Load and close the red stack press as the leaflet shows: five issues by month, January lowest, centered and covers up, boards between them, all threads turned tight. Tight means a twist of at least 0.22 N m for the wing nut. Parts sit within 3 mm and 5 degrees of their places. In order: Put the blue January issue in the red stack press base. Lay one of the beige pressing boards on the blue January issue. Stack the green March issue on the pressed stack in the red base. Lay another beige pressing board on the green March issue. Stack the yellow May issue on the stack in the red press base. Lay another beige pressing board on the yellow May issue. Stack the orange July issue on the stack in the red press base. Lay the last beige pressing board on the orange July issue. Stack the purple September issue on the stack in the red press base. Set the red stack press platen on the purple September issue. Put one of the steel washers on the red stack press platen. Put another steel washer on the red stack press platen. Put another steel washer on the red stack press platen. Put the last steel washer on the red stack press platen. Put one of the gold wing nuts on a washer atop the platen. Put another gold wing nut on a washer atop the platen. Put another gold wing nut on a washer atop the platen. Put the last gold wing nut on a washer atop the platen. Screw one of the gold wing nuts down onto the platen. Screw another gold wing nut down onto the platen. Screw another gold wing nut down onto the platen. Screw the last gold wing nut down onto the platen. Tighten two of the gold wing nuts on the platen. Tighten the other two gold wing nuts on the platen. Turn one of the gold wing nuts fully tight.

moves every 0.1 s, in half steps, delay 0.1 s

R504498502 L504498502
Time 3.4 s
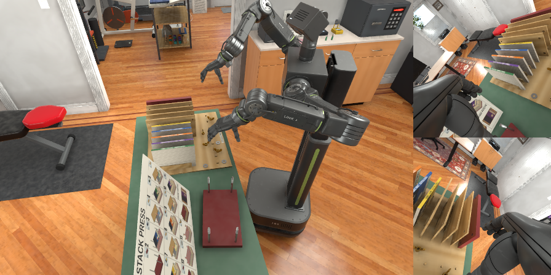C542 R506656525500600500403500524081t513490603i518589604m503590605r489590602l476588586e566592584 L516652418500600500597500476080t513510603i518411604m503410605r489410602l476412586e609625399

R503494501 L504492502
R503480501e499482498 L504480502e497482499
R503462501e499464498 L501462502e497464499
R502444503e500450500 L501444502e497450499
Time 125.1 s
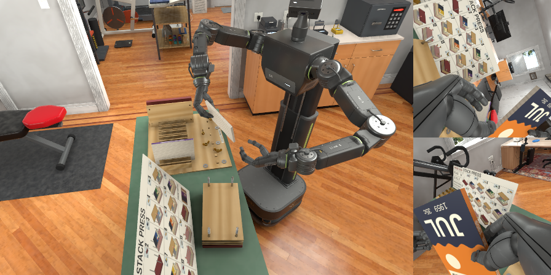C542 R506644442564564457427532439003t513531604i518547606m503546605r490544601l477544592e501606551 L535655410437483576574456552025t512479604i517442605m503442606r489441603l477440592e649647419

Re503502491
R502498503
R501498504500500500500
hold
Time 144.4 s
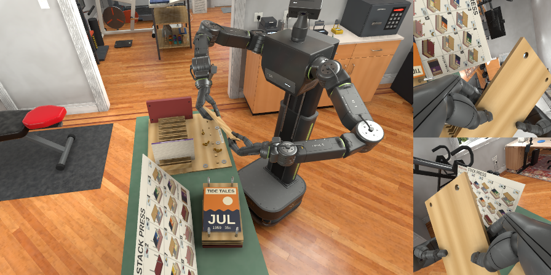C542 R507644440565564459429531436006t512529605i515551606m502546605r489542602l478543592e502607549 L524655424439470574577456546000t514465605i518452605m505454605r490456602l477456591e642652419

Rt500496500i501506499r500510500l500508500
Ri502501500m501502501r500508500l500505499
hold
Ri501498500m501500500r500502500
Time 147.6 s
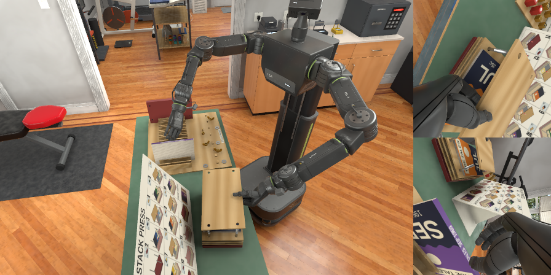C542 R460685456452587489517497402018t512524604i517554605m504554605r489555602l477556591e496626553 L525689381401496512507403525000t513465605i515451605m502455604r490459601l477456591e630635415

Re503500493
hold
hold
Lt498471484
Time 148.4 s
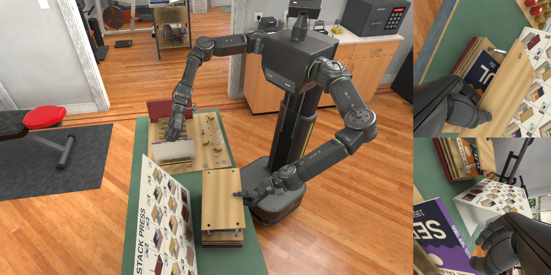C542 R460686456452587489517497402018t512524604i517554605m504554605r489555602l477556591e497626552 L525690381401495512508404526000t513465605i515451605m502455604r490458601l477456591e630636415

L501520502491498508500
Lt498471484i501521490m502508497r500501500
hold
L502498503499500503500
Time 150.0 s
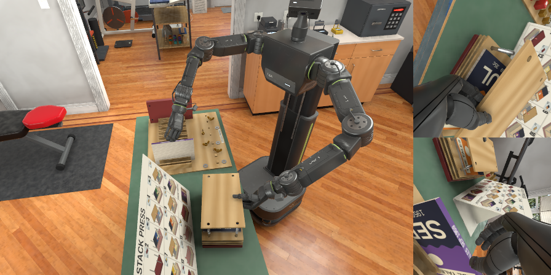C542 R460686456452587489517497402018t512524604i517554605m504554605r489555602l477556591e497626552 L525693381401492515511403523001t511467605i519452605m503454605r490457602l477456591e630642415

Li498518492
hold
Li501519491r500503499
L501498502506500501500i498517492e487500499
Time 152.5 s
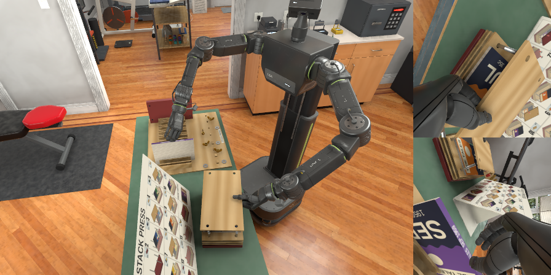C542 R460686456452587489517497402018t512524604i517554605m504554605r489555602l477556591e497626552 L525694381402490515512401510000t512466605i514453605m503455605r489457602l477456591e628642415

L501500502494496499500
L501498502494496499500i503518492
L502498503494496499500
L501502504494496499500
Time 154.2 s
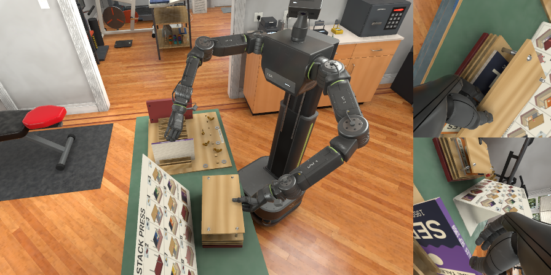C542 R460686456452587489517497402018t512524604i517554605m504554605r489555602l477556591e497626552 L525698381401492512510402516000t513467605i521453605m504455604r489458602l477456591e628644416

L500496500i495513494
hold
Lt501469484i497515493r501503499
Lt502469484i497516492
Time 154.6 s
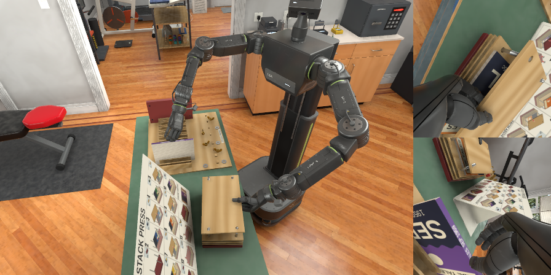C542 R460686456452587489517497402018t512524604i517554605m504554605r489555602l477556591e497627552 L525698381401492512510402516000t512467605i519453605m504455605r489457602l477456591e628644416

hold
R502502503 Lt500483493i495509496m500504498r500501499
R502508503 L501498502503498501500t499499500i495499501m500499501r499500500
R502516503 Li496498500m500499500r500499500l500499500
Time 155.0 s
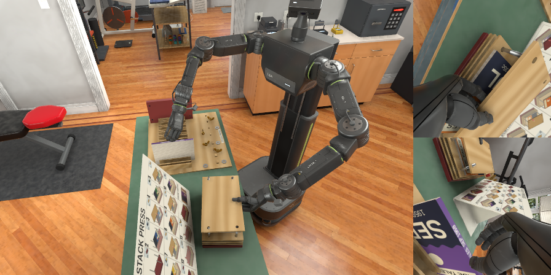C542 R460686456452587489517497402018t512524604i517554605m504554605r489555602l477556591e497627552 L525698381401492512510402515001t513468605i523454605m503455605r489457602l477456591e628644416

R502528503499500503500 L502496503504498499500t500500499i499498500m500498500r500498500l500498500
R501536504 L501496504503500491500t500500499i500498499m500498499r500497500l500497500
R501542504 L499494506505500478500t500501499i500498500m500497500r500497500l500497500
R501538504 L496492505504498466500t500509499i499492500m500492500r500491500l499491500
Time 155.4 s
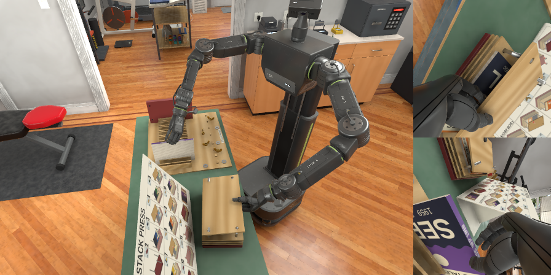C542 R460691456451586489517497402018t512524604i517554605m504554605r489555602l477556591e497629552 L525698381401494511507401513006t512469605i521450605m503452605r489454602l477454591e628643416

R501530504 L498490504504496455500t500510500i499489500m500491500r500490500l499490500
R503520505t500505500i500496500m500496500r500496500l500495500 L498492501505496449500t500508500i497491500m500491500l500492500e431424504
L500494500504496445500t500503500r500495500l500494500e429434513
Ri500495500m500496500r500495500l500495500 L503500501504494445500i498501500m500497500e432460513
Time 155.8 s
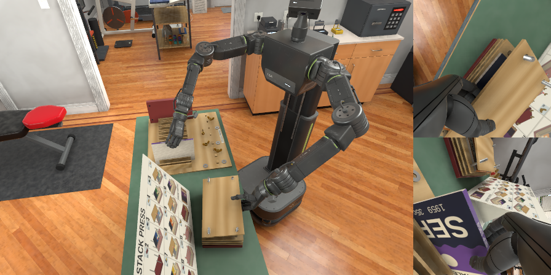C542 R460697456451586489517497402014t512526604i517553605m504553605r489554602l476554592e497632551 L525698381402519510482402510025t512478605i519439605m503442605r489444602l477444591e620631415

Rt500505500i500495500m500495500r500495500l500495500 L504504499503494446500i500503500m500501500r501499500
Rt500504500i500495500r500495500l500495500 L507508500503494453500i500504500e440492515
Rt500504500i500495500m500495500r500495500l500495500 L511510502504496462500i500503500m500503500e454502513
R502498503t501506498i500497499m500499499r500494500l501496500 L518512505502498475500e474510505
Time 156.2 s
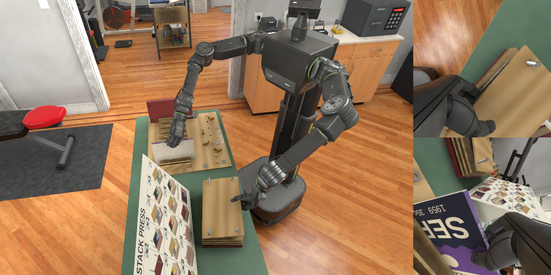C542 R460697456451586489517497402007t512529605i517548606m504548605r489548602l476548592e497632551 L526700380412547508454412507024t512478605i518442605m503442605r490442602l477441591e610625417

R502494503t502517493i500492496m500497498r501498499 L524512504i500501500e497510499
R502484503t504528487i499488494m500495497r501496499 L527512504e515508497
R502468503t504530485i499486493m500494497r501495498l500499500 L529508505e524510494
R502446503i499485494m500493497r501495498e498472501 L529504505e524508494
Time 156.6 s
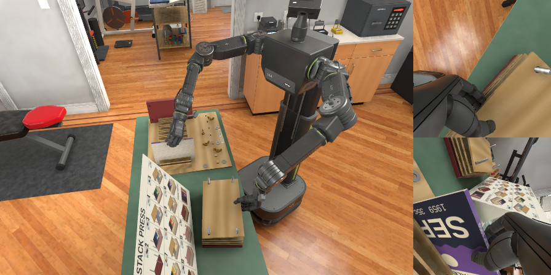C542 R460696456451586489518497402004t513531604i517547605m503548605r489547603l477545592e497632551 L529703380416554508446416506023t512478605i518443605m503443605r490442602l477441591e609625418

R502424503r501494497 L525500505e517508494
R503404505500500500500i499485493 L519500504e509506496
R505388504 Le502506499
R502378503t502527486i498483492r500497499 L504498502499500498500
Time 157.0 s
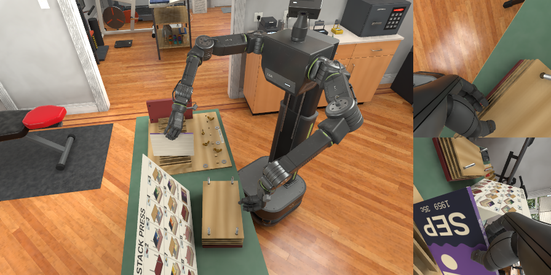C542 R460683456451586489518497402003t514532604i518548606m503547605r490545602l477544592e497625553 L533704380416554508446416506022t512478605i518443605m503443605r490442602l477441591e613626416

R502374503
R502386503t501526487i500481492
R502408503e507464500
R502438503e507474496
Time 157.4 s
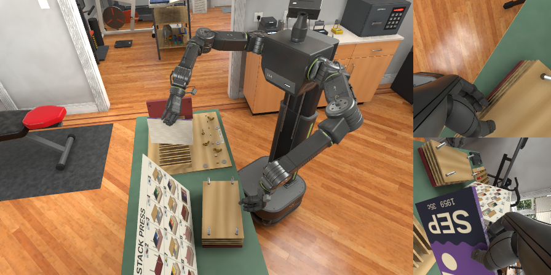C542 R460662456451586489518497402002t514533604i514549606m503547605r490544602l477544592e497617555 L533704380417555508446416506022t512478605i518443605m503443605r490442602l477441591e614626416

R502466503t500524488i503480491m501494497r500498499
hold
hold
Rt498525487i497481491
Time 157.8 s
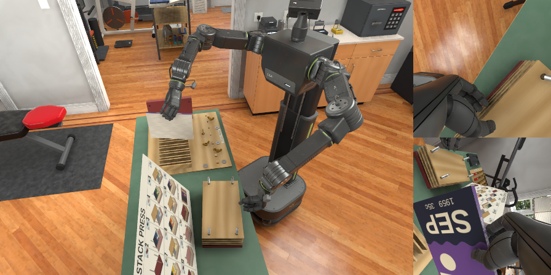C542 R460657456451586489518497402003t515532604i520548606m503547605r489545602l477544592e498613555 L533704380417555508446416506022t512478605i518443605m503443605r490442602l477441591e613626416

Ri496484493r501495498
R502498503499500498500 L503498505501500502500
R511494502498504494500 L508494505501500509500e523518495
R521490499497512485500 L512490504501500521500e544524490
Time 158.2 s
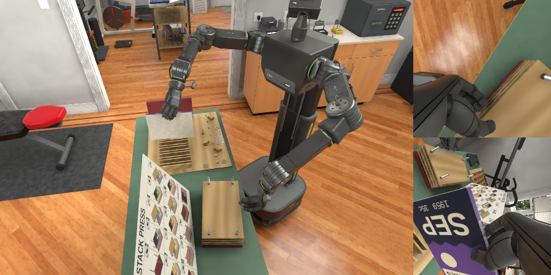C542 R460657456451587489517497402003t514531604i520548605m503547605r489545602l477544592e498613555 L533704380416554508446416506022t512478605i518443605m503443605r490442602l477441591e614626416

R539480494496522472500 L520482506505500540500e576530489
R554474491494530458500 L527474509506502556500e598540493
R564470489492538448500 L533466510504506569500
R568470487493540442500 L531460511499510575500
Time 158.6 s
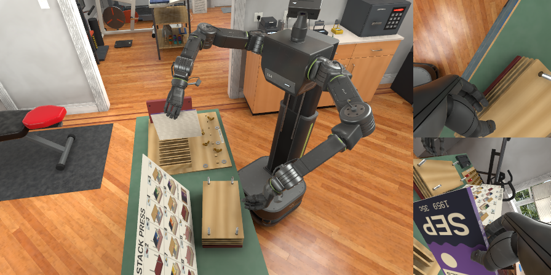C542 R467654455466594492503492400003t514531604i520548606m503547605r489545602l477544592e499611554 L536701381406533510468405503022t512478605i518443605m503443605r490442602l477441591e625630415

R563470490492542441500 L525452510487516575500
R557474492492544441500t498527487i497483492 L519444511476522573500
R551476493492544441500e506490491 L512434518465526568500
R546480494492544441500e505492492 L504426531455530563500t500501500i500499500m500499500l500499500
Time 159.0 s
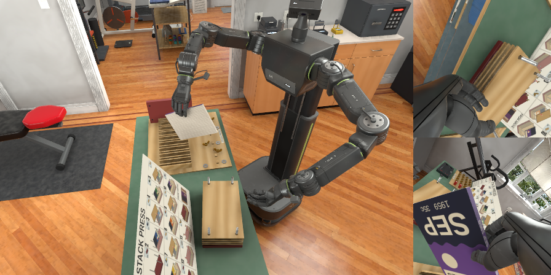C542 R479650452499600492474492404003t513532604i516548605m503547605r489545602l477544592e500609552 L539691384402492520510401511022t512478605i518443605m503443605r490442602l477441591e642641416

R544480495492542441500e502494496 L495414547447534554500
R543482496492542441500 L488406563440536547500r500499500
R544482498492542441500 L482398574435536543500l500499500
R544482498492544441500 L479396581432536539500t500501500i500499500m500499500l500499500
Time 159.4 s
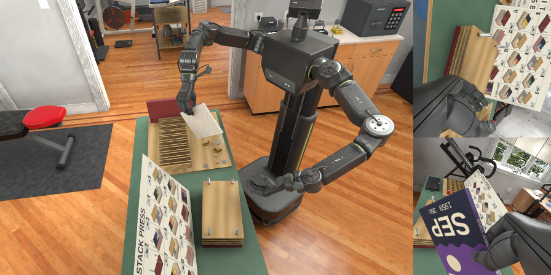C542 R487646450530594483449501414003t512532604i513548605m503546604r490543601l477544592e500607552 L539676392414473544544417534024t512479605i518442605m503442605r490442602l477441591e648646418

R546482497492544441500 L479396581433534537500r500499500
R546484497491544442500 L481402577436532534500
R546488494493540445500 L484422563449526528500
R550492489494534451500 L489444545464520521500
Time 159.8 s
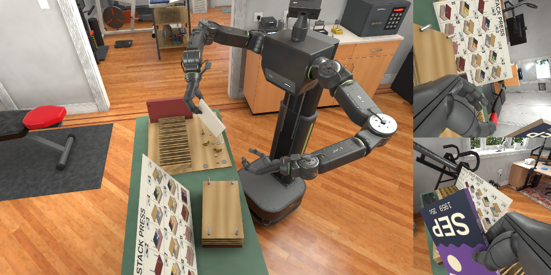C542 R496643448554578467432518429003t512532604i513548605m503546604r490543601l477544592e500607554 L536660406431479569567445550026t512480605i518441606m503442605r490441602l477440591e650645419

R551500479496526464500t499526487i503482492m501495498e507492486 L494468528480512513500
R550506470496518476500e512492475
R542508470e514494470
R532508476
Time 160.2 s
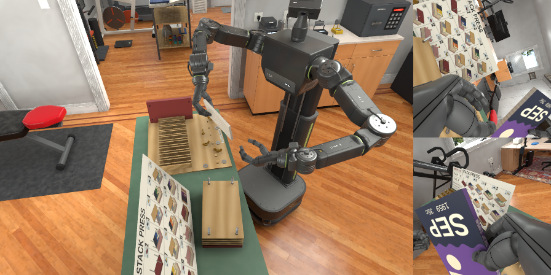C542 R504643443563564457427531439003t512532604i517548606m504547605r489544602l477544592e501605553 L535654410437483576574457552026t512480605i518441606m503441605r490441602l477440591e649645418

R518506488
R508502497
hold
Rt498526487i499483492m500495498r501495498 L501496504
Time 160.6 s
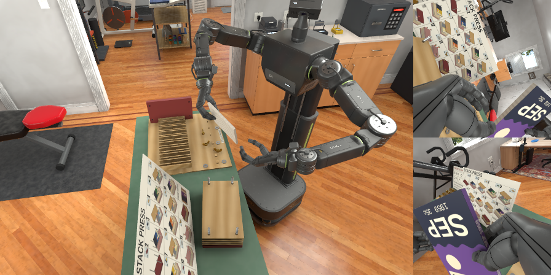C542 R507644441563564456427532440003t512532604i517548606m504547605r489544602l477544592e502605550 L535654410437482576574457551026t512480605i518441606m503441605r490441602l477440591e649645418

hold
hold
Ri495487494m500496498r501493497 L495498508
Rt501528486i494490495r501492496 L489496512497502499500
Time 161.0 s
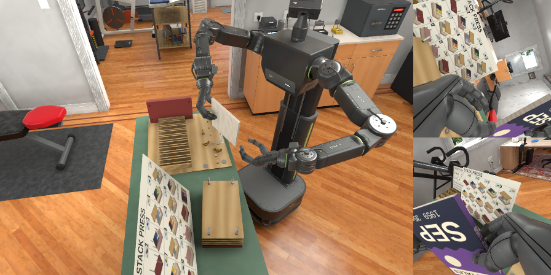C542 R508644441563564456427532440003t510529604i523544604m504546605r489546603l477544592e502605550 L535654410437482576574457551026t512480605i518441606m503441605r490441602l477440591e649645418

Rt503529486 L481494522
L474492529496502501500
Ri498485494r501494497 L469492537498502501500
L468490542t500497500i500503500m500503500r500503500l500503500e475500495
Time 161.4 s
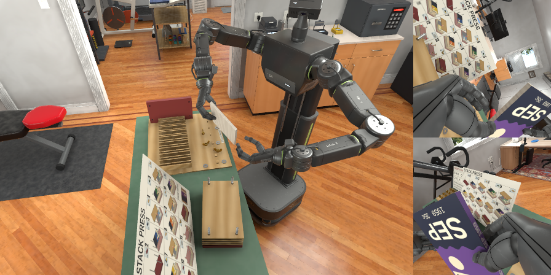C542 R507644441563564456427532440004t510531604i518548605m504547605r489545601l477544592e502605550 L531654414438484577575458551026t512480605i518441606m503441605r490441602l477440591e647646418

L467488545t500495500i500505500m500505500r500505500l500505500e475498495
L467488545t500494500i500506500r500505500e475498495
Rt503528487m500496499l501498499 L472490537t500495500i500506500m500505500r500505500l500505500e478498495
L481494526t500495500i500506500m500505500r500505500l500505500
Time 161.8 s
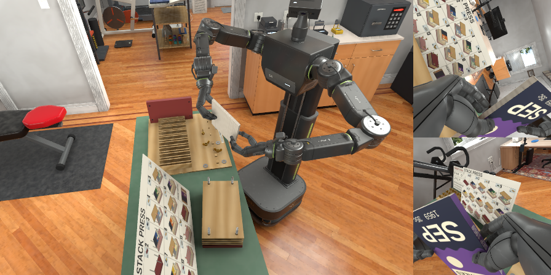C542 R508644441563564456427532440004t511530604i523545605m504547604r490546602l477545592e502605550 L526652421438483577575458551016t512475605i518446606m503446605r490446602l477444591e644646417

Lt500495500i500506500m500505500r500505500
Rt504529486i493486493l501500500 Lt500495500i500506500m500505500r500505500l500505500
Lt501500500i500506500m500505500r500501500l500499500
Li500506499m500505500
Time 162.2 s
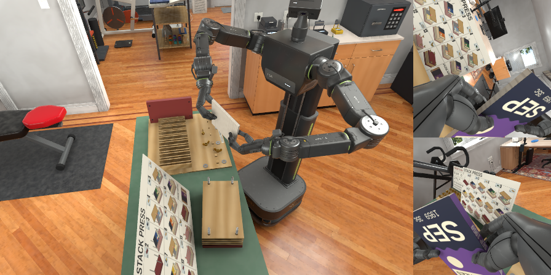C542 R507644441563564456427532440004t511529605i523545605m504546605r490545601l477544591e502605550 L524652423438483577575458551007t512473605i518453606m503452605r490450603l477449592e642645417

Rt505530486i494485492 Lt501492498i500504499m500501500r500502499l501500500
Lt502479493i499507496m500503498l500501500
Lt503469487i499512494m500505497r500503499l500501500
Rt505528486i501486494m500496498r501494497 Lt503469485i498517492m501507496r500503499l500501500
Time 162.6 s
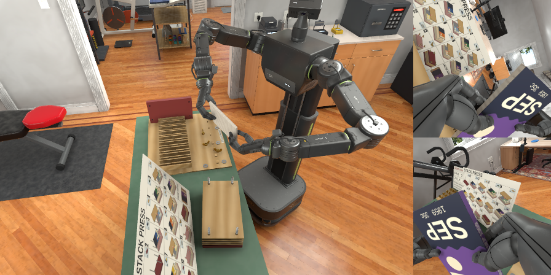C542 R508644441563564456427532440003t511531604i514547605m504546605r490544601l478544591e502605550 L524652423438483577575458551004t513470605i518454606m503453606r490452602l477448592e642645417

Li497520491m501509495
Lt502472486r500503499
Li497520490l500501500
hold
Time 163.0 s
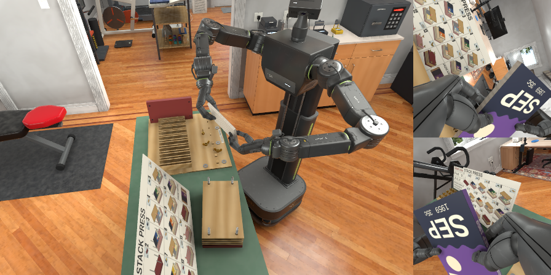C542 R508644441563564456427531440003t512531604i515548605m503547605r490544601l478544591e502605550 L524652423438483577575458551003t513469604i519453606m504453605r489453602l477449592e642645417

Rt502514495i501492497m500498499r500498499
Rt500499500i500499500m500499500r500501500
Ri499500500m500501500l500501500
Rt500498500i499501500m500502500r500502500l500502500
